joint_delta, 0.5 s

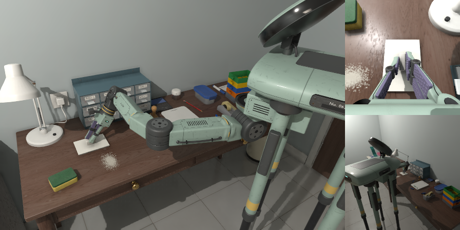R joints -56 92 91 82 125 90 -92, 856 286 43, 25 54 -80, 91 -41 0, 15. Torso joints 572. Base. Camera 22 849 770, 47 -71 -53, -82 -57 3

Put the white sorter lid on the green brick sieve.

R500517486498486513510492 B500500500
